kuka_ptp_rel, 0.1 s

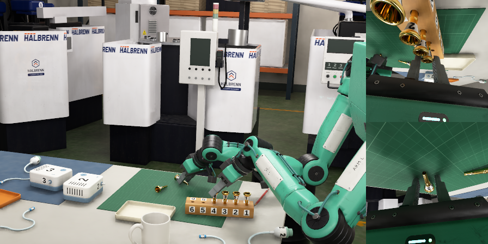R joints 22 -7 -8 83 -34 -78 49, 699 -225 16, 50 -42 -76, 65 76 1, 30. L joints 34 24 -60 111 15 -77 43, 572 24 78, 60 -22 -77, 39 92 3, 23. Torso joints 751. Base. Camera 528 1440 647, 11 -97 -24, -99 -12 3

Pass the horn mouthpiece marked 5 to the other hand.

R: PTP_REL {A1 -0.09, A2 0.01, A3 0.24, A4 0.22, A5 0.39, A6 0.07, A7 -0.08}
R: GRIP(0.0)
L: GRIP(0.0)
